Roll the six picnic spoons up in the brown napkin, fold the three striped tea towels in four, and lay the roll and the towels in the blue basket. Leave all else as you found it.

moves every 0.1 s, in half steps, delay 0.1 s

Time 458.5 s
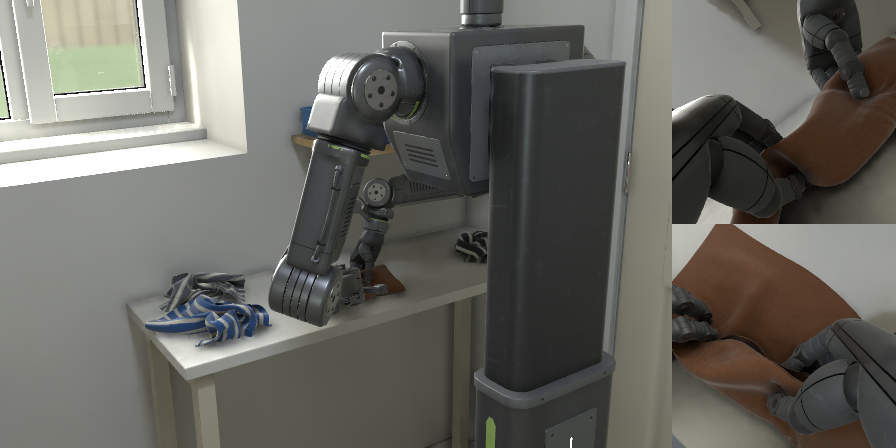C517 R516646628514566426444567549000t513539602i517550605m504551604r490552601l478572593e591581621 L499649615496583556525555420005t513467602i518450604m504449604r490452602l477450592e489600503

Lt500498500i500501500
Li500501500
Lt500498500i500502500m500501500l500501500
L501500499499500499500t500497499m500501500r500501500
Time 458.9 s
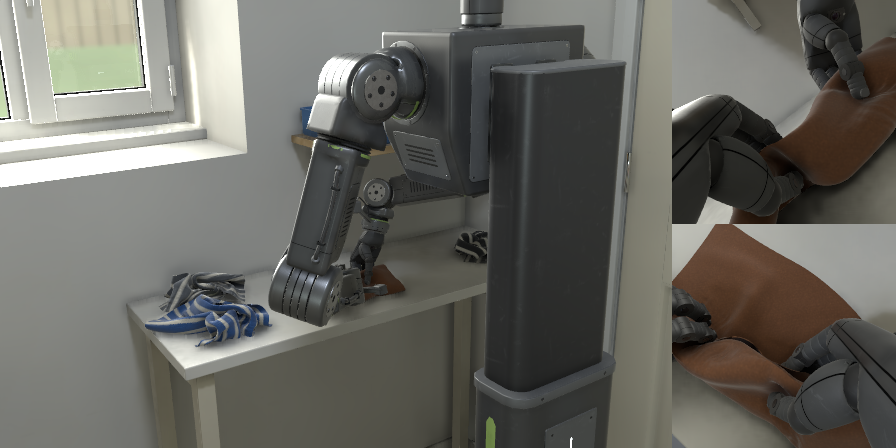C517 R516646628514566426444567549000t513539602i517550605m504551604r490552601l478572593e591581621 L499649615496583556525555420001t513465602i518451604m504451604r490453602l477451592e489600503

L499500501492500494500t500497499i500503500m500502500r500502500l500502500
L497498503485500490500t500496499
L497500503476500487500
L497500503474500484500t501495498i499504498m500502499r500501500l501501500
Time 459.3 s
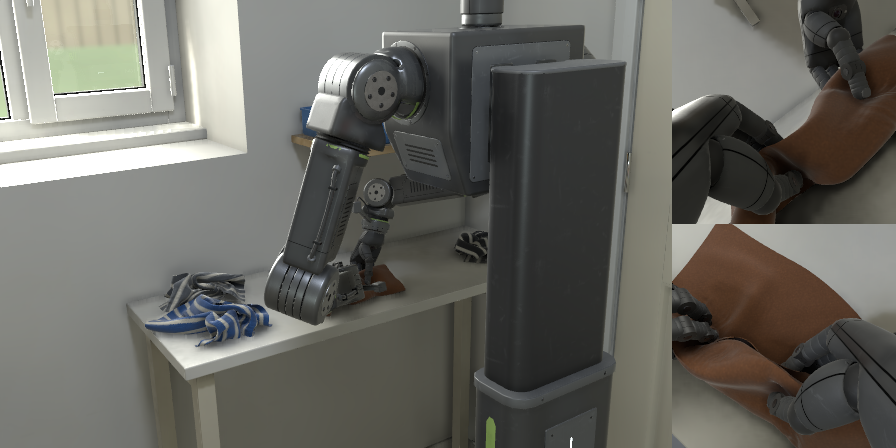C517 R516646628514566426444567549000t513539602i517550605m504551604r490552601l478572592e591581621 L499649615499585553527551418000t513464602i518452605m504452605r490455602l476453592e486599505

L497502503472500482500r500501500l500502500
L497502503472500482500t501495498m500502499
L497502503471500484500r500501500l500501500
L498500504471502484500i500505499
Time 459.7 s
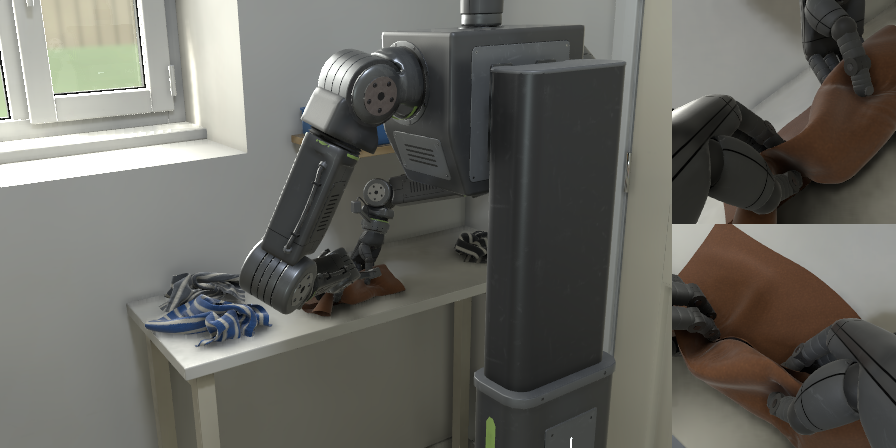C517 R516646628514566426444567549000t513539602i517550605m504551604r490552601l478572593e591581621 L498650615508592539532535412000t513463602i517452604m504453604r490456602l476455592e477596510

L497500503471502484500
L496498504472500482500
L497498503472500482500e462470544
L498496504472500482500
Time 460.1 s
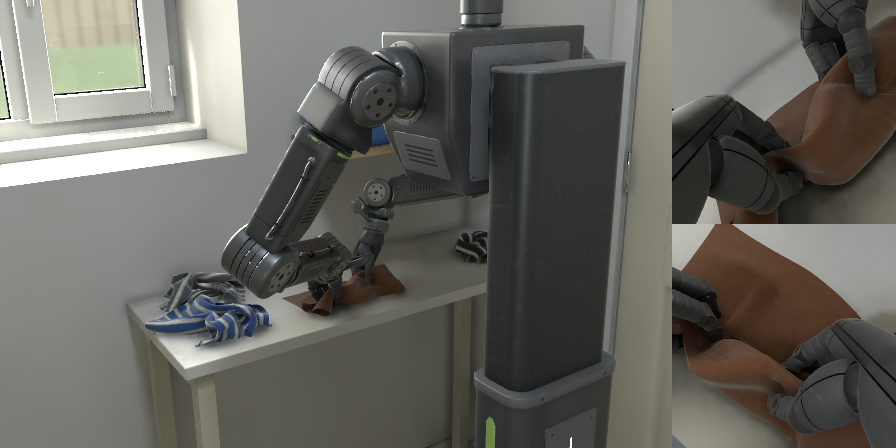C517 R516646628514566426444567549000t513539602i517550605m504551604r490552601l478572593e591581621 L498650616517596523534516407000t513464602i517453605m504453604r490456602l477455592e470592517

L498496504472500482500
L497494506472500482500
L497494506472500482500t501494498
L498494504472500482500
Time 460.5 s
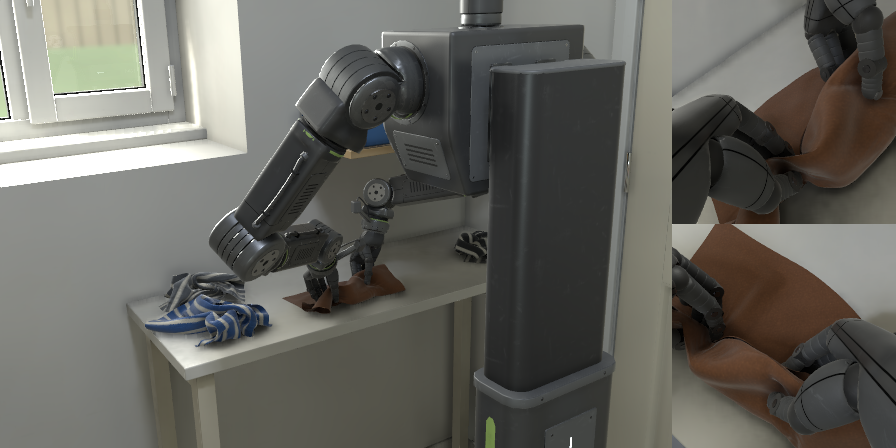C517 R516646628514566426444567549000t513539602i517550605m504551604r490552601l478572593e591581621 L498650616528596507535497406000t513464602i517453605m504453604r490456602l477455592e465587524

L498494504472500482500
L497494503472500482500m500502500
L496494504472502485500
L497496506472502485500
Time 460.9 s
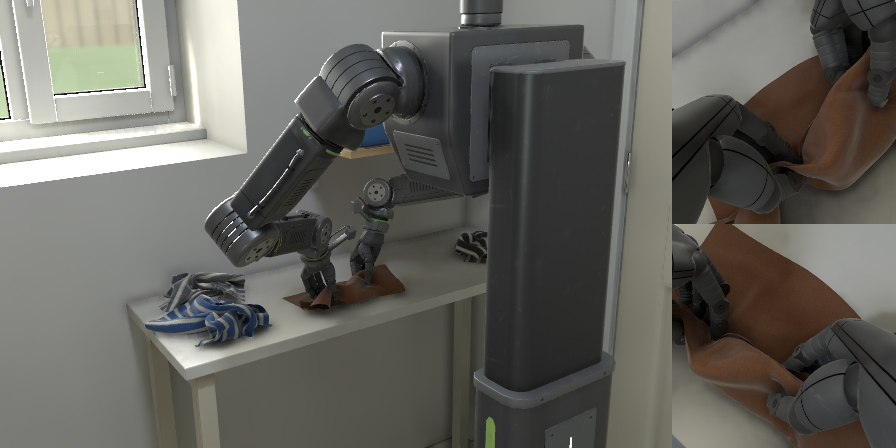C517 R516646628514566426444567549000t513539602i517550605m504551604r490552601l478572593e591581621 L498649616538592491533478408000t513464602i517453605m504453604r490456602l477455592e462583530

L498496504474500484500r500501500
L498496504472500482500l500501500
L497496503472500482500
L498498504472500482500
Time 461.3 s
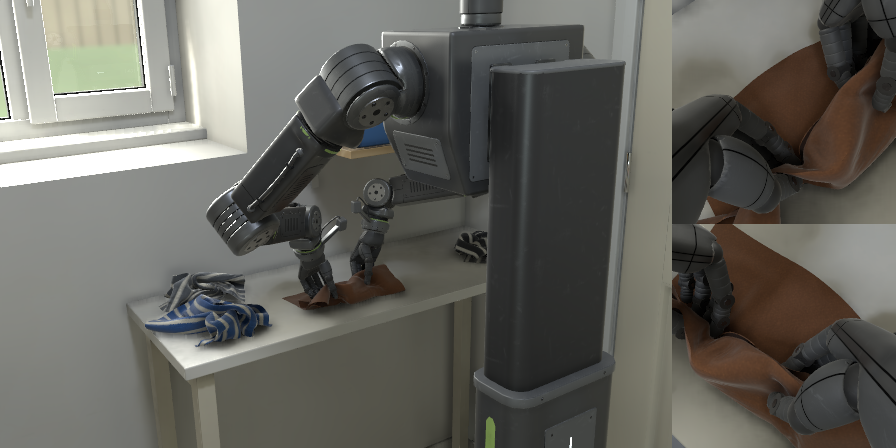C517 R516646628514566426444567549000t513539602i517550605m504551604r490552601l478572593e591581621 L497648617548584475529458414000t513464602i517453605m503454605r490457602l477455592e463581539

L498498504474500484500
L498498504474500484500
L497496503474500484500m500502499
L497498503474500484500
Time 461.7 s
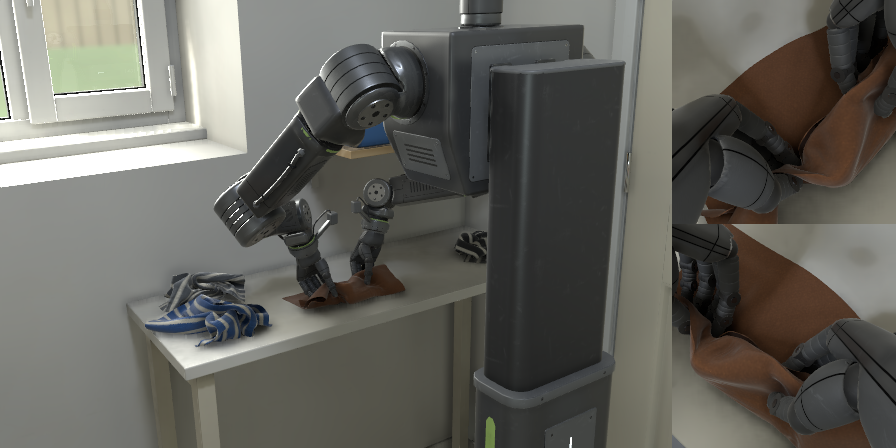C517 R516646628514566426444567549000t513539602i517550605m504551604r490552601l478572593e591581621 L497648617555575463525444421000t513464602i517453605m503454605r490457602l477456592e465580544

L499498501481500488500
hold
hold
hold
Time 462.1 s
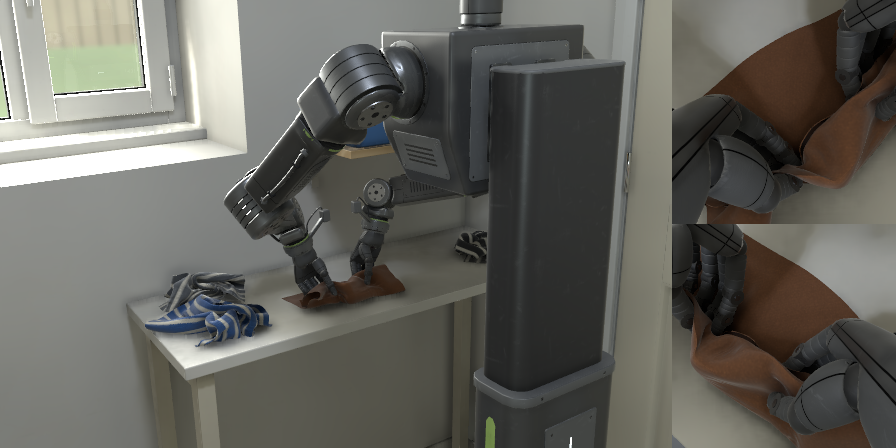C517 R516646628514566426444567549000t513539602i517550605m504551604r490552601l478572593e591581621 L497647618561565455520432429000t513464602i517453605m503454605r490457602l477456592e468578549

hold
hold
R504506493505500506500 L502498496508500506500
R504506493514500509500 L502496493517500512500
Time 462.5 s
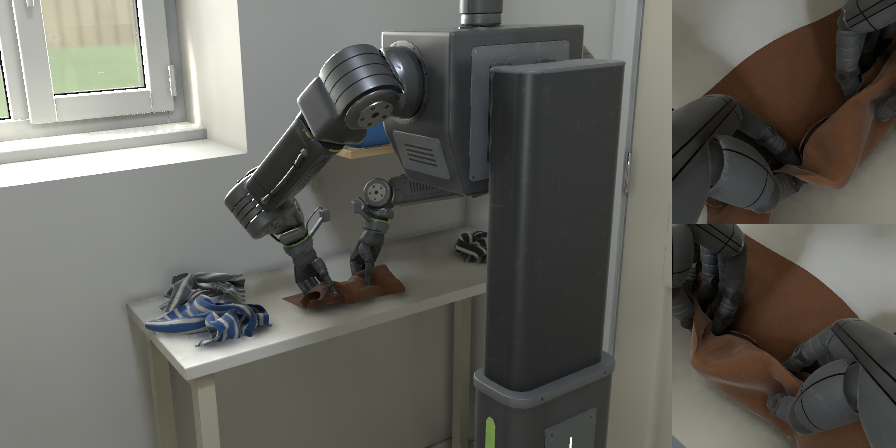C517 R516646628514566426444566549000t513539602i517550605m504551604r490552601l478572593e591581621 L497647618561565455520432429000t513464602i517453605m503454605r490457602l477456592e468578549

R506506492521500513500e535506500 L505494490524500516500
R506506492522500515500 L506496489524500516500e474502464
R504506493522500515500 L507496490525500515500
R506506495522500515500 L506496492525502515500
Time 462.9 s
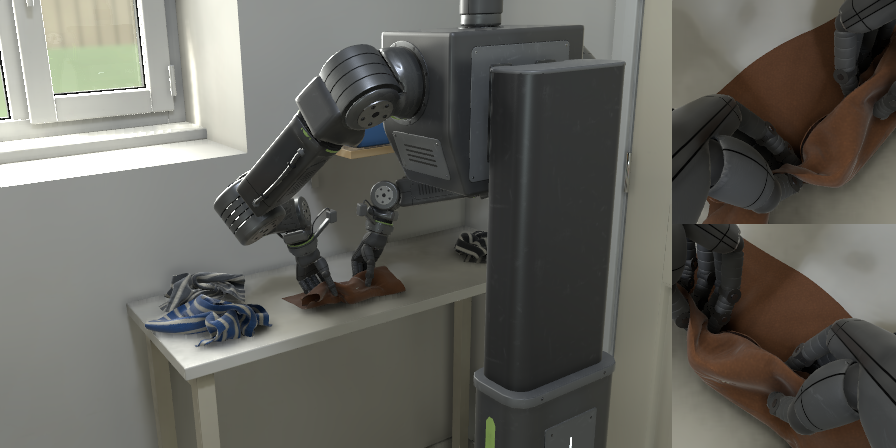C517 R516647627509575435439556557000t513539602i517550605m504551604r490552601l478572593e596582621 L497647617554576464526444421000t513464602i517453605m503454605r490457602l477456592e464579544

R506506495525502515500 L506498492525502515500
R506506495526502516500 L505500490525500515500
R506506492526500516500 L506502492525500515500
R506506492526500516500 L506502492525500515500
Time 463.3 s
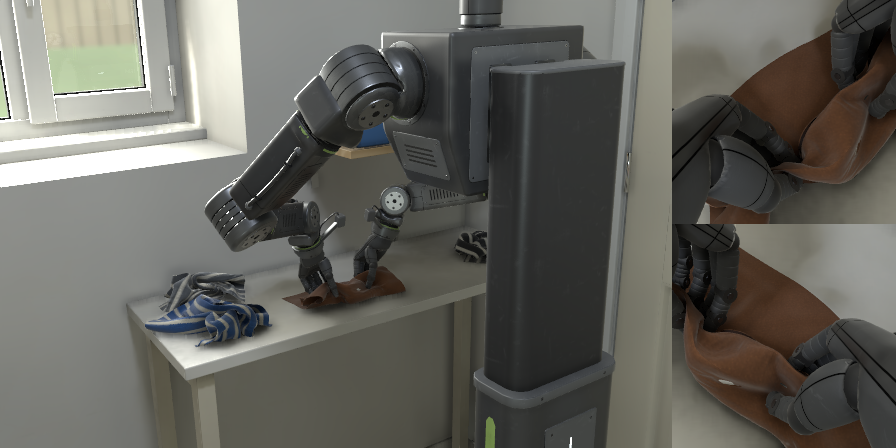C517 R517648627501584446435542564000t514538602i517550604m504551604r490552601l477573592e603583620 L498647616546585475530459414000t513464602i517453605m503454605r490457602l477456592e461580538

R506506492525500515500 L506504492525500515500
R506508492525500515500t499505498 L504504493525500515500
R506508492526500516500 L504504493525500515500
R506510492526500516500 L504504493526500516500
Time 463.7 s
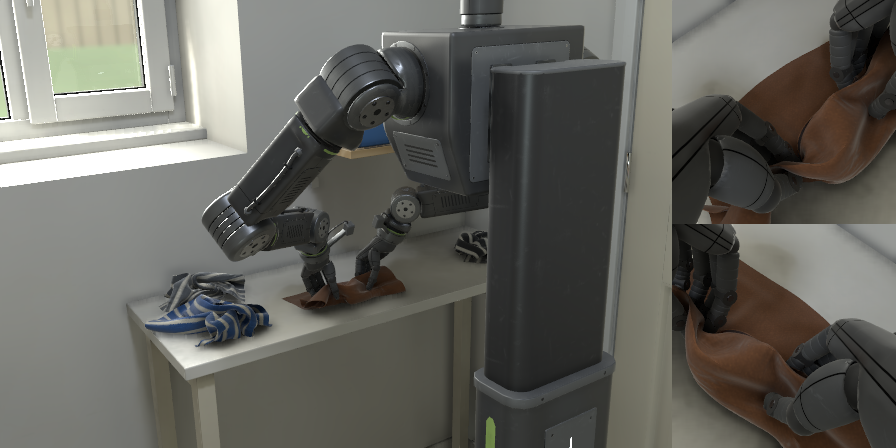C517 R517648626493591459432526569002t515536603i517550604m504552604r490552601l477574592e608585617 L498648615538592489532475409000t513464602i517453605m503454605r490457602l477456592e461582532

R506510492526500516500 L504504493526500516500
R506512492525500515500 L504504493525500515500
R507514490525500515500 L504506493525500515500
R507514490525502515500 L504506493524500513500
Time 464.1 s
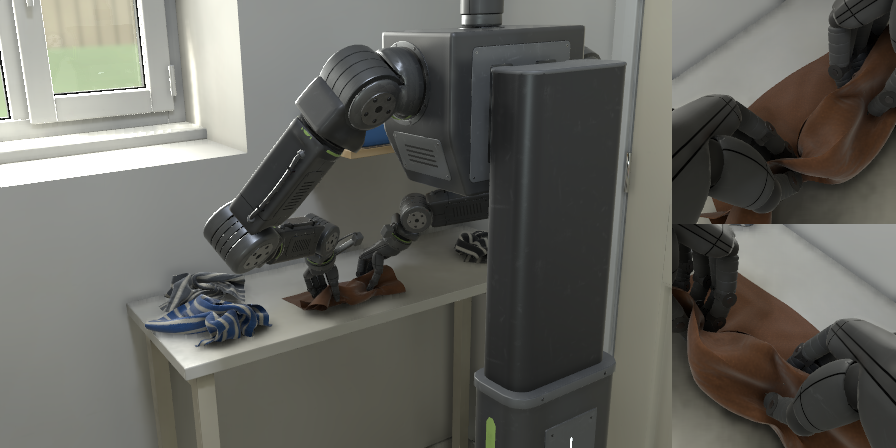C517 R517649626484595474430508571002t515537602i517551605m504553604r489552602l477574592e613587613 L498649615529596503534492406000t513464602i517453605m503454605r490457602l477456592e463585526

L503504494518500510500
R504510496508500506500
hold
hold
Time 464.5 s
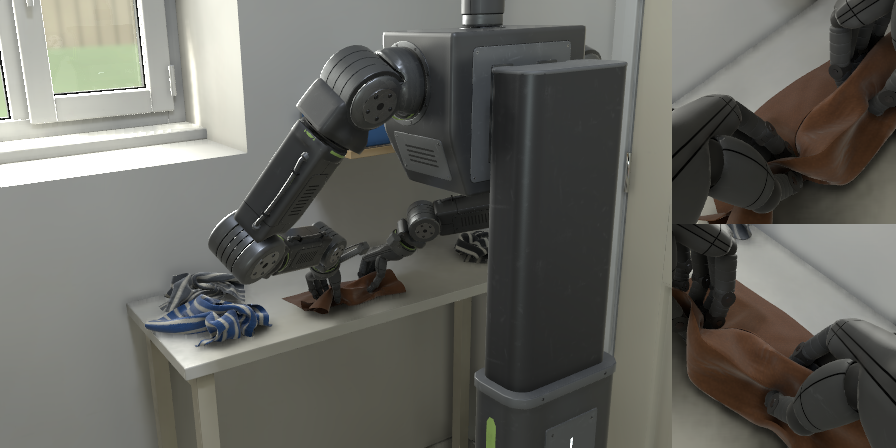C517 R518649626478596482430497572002t515538601i517553605m504552604r489553602l477574592e616590609 L499649614524596512534504406000t513464602i517453605m503454604r490457602l477456592e465588521

R502508496501500499500
R502508496 L501500499
hold
hold
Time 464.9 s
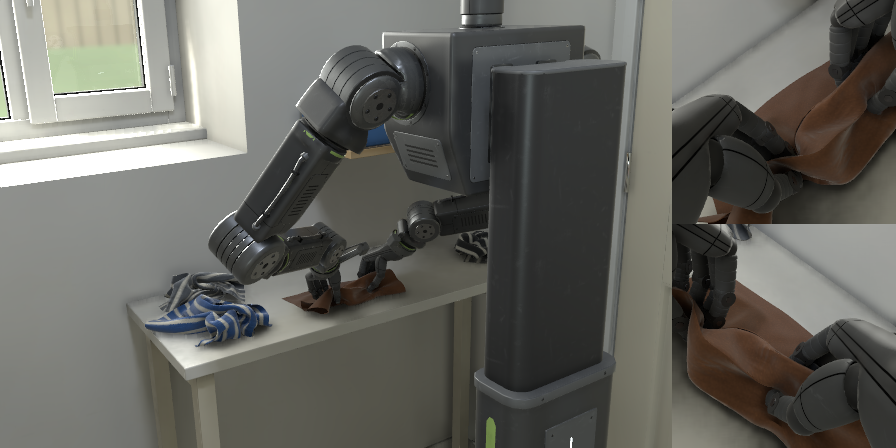C517 R517649626478596483430497572001t515539601i517553605m504553605r489553602l477574592e616590609 L499650614524596512534504406000t513464602i517453605m503454604r490457602l477456592e465588521

R503508494t499503499 L503500497
R504508493t498499501i500496499m500499500r500501500l500497501 L504500496t500497499i500503499m500500499r500498500l500498500
R506510492t498490503i500500499m500502501r500503500l500492501 L504500493t500506501i500497500m500495500r500493500l500494500
R506510492t498486503i500501500r500502500l500485500 Lt500508502m500495501l500493500
